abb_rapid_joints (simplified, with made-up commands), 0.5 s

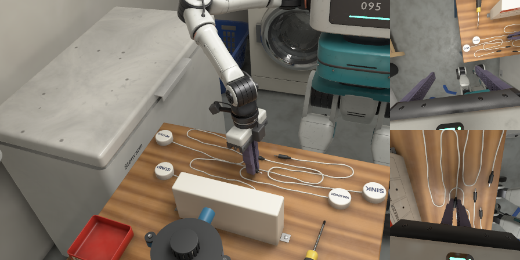R joints 105 42 -122 97 -79 64 -30, 485 -220 37, 2 7 -100, -98 20 0, 10. L joints 145 39 -115 97 -48 98 -128, 395 195 355, 0 0 -100, 0 -100 0, 128. Torso joints 292. Base. Camera 1218 66 894, -64 -39 -66, -41 90 -14
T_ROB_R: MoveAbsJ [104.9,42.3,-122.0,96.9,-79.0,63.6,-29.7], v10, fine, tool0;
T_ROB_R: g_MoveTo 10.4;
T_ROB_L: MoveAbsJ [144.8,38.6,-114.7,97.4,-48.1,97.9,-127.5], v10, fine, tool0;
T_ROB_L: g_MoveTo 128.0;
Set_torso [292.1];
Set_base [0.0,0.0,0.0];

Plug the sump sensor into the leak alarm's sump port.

T_ROB_R: MoveAbsJ [106.7,34.7,-119.4,89.7,-74.8,66.6,-8.3], v150, fine, tool0;
T_ROB_R: g_MoveTo 0.0;
